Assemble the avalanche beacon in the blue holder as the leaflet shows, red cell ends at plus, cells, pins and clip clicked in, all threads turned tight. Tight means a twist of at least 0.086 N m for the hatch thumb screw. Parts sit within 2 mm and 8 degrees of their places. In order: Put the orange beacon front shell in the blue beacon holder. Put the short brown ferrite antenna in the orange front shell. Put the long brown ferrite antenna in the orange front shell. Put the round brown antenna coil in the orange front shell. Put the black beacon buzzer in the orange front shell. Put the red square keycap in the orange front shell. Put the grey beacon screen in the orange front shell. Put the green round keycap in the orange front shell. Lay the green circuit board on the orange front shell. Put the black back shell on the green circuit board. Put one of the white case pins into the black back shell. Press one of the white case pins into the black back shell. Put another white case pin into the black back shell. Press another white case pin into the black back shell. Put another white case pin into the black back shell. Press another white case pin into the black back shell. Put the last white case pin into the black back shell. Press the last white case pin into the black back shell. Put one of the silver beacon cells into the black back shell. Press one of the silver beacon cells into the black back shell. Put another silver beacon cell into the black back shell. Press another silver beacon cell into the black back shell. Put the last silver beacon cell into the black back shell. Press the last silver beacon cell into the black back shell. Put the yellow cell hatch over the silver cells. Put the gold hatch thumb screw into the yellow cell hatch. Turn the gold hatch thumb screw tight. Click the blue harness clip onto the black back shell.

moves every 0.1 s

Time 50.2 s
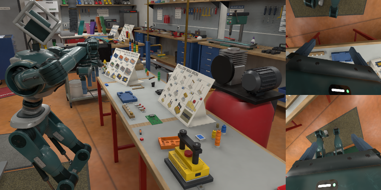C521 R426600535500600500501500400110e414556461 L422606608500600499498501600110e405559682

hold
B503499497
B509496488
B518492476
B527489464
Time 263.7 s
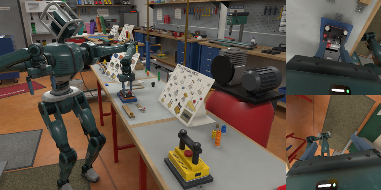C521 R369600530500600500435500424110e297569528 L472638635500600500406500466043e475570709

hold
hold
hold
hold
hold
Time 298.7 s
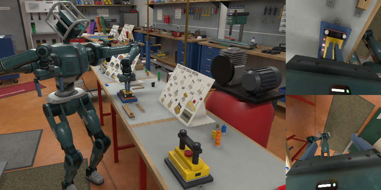C521 R382600523500600500436500423110e310569520 L473639632501600498406500466007e485572706

L500506500499500500500
L500503500
L500502500
hold
hold
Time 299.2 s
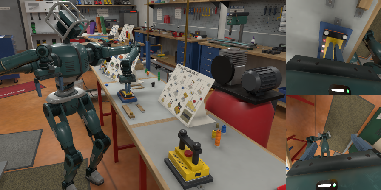C521 R382600523500600500436500423110e310569520 L473641632501600498406500466007e485573706

hold
L500500500500500500510
L500500500500500500504
hold
hold
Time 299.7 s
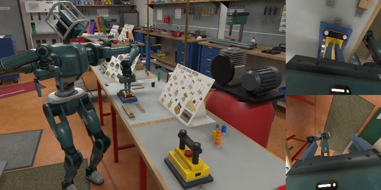C521 R382600523500600500436500423110e310569520 L473641632501600498406500466011e485573706

hold
hold
L500492500
L500484497500498500500
L503478483500486500500
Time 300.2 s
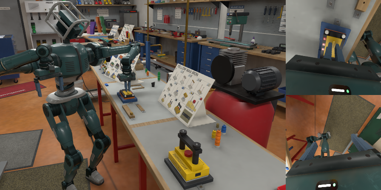C521 R382600523500600500436500423110e310569520 L473636631501600498407500462011e485572706

L505476467500473501500
L507484454500463501500e510486453
L508494447501457500521e509488447
L508499445501454500500e505494445
L507501445500453500500e500497445
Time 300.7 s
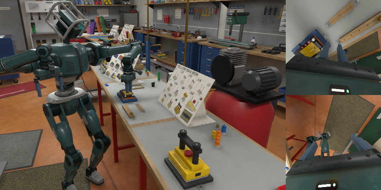C521 R382600523500600500436500423110e310569520 L476630604500600499459500409031e489566681

L508501444500453500500e496498446
L508501444500453500500e492499446
L508503444500453500500
L508506445500454499500
L508511446500455499500
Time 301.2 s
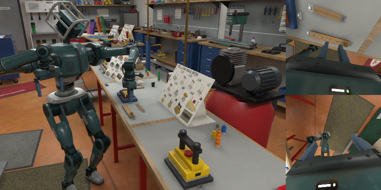C521 R382600523500600500436500423110e310569520 L480631573500600500545501411032e484567651

L507517451500459499500
L506522465500470499500
L504524481499483499500
L503518492499492499500
L502510498
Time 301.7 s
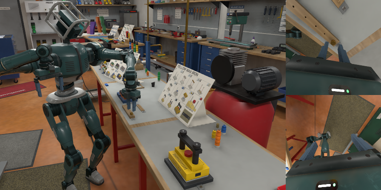C521 R382600523500600500436500423110e310569520 L482641560500600500577501436032e475574633

hold
hold
hold
L500500500
hold
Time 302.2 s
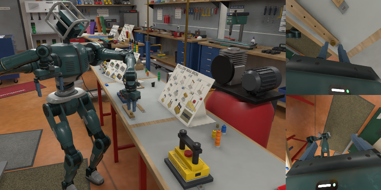C521 R382600523500600500436500423110e310569520 L482642560500600500576500435032e475575633

hold
L499503500
L499506501
L499510501
L500512501
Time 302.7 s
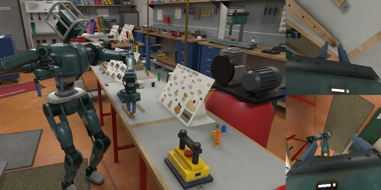C521 R382600523500600500436500423110e310569520 L482645560500600500576500435032e475576633

L500511500
L500507500
hold
L500501500
L500500500500500500468
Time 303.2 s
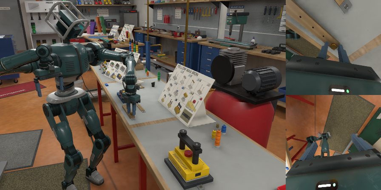C521 R382600523500600500436500423110e310569520 L482648560500600500576500435032e475578633

hold
hold
hold
hold
hold
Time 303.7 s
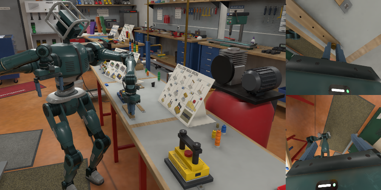C521 R382600523500600500436500423110e310569520 L482648560500600500576500435017e475578633

hold
hold
L500492500
L500481499
L500467497500496500500
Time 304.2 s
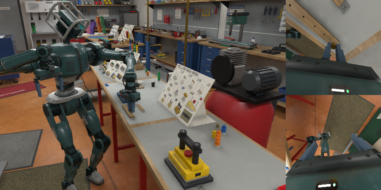C521 R382600523500600500436500423110e310569520 L482642560500600500577500436017e475576633

L498459496500492500500
L497468493500489500500
L497484493500487500500
L498495495500491500500
hold
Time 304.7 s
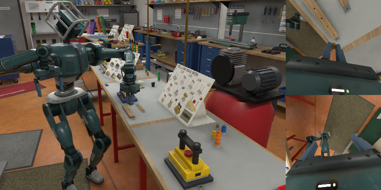C521 R382600523500600500436500423110e310569520 L481630557500600500587500451017e473569632

hold
hold
B498500503
B491500514
B482500528
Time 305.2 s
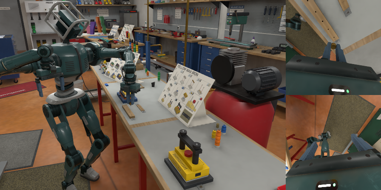C521 R384600524500600500438500421110e311569520 L481631561500600500588500453017e472569634

L500499502 B474500542
B467499553
B462498562
B458497569
B457497572
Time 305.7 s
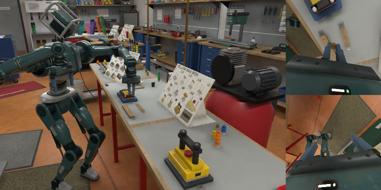C521 R394600543500600500458500409110e323569522 L480630601500600500597500474017e456569667

B458498570
B459498567
B464498559
B470499549
B478499537
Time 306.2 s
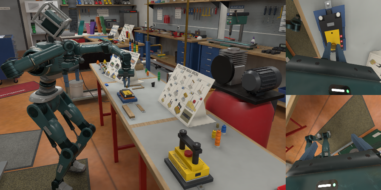C521 R399600563500600500479500402110e336569527 L470630639500600500600500496017e430569700

B486500524
B494500510
hold
hold
hold
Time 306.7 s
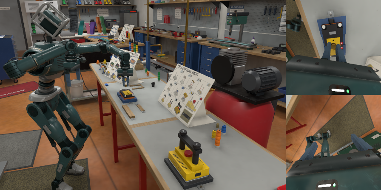C521 R400600565500600500482500402110e338569528 L469630643500600500600500499017e425569705

hold
L500506500
L501513500
L501512501
L500507501
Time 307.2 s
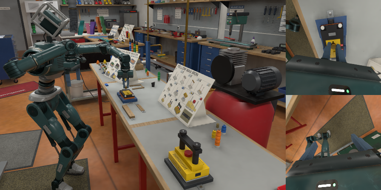C521 R400600565500600500482500402110e338569528 L469634644500600500600500499017e425571705

hold
L500501500
hold
hold
hold
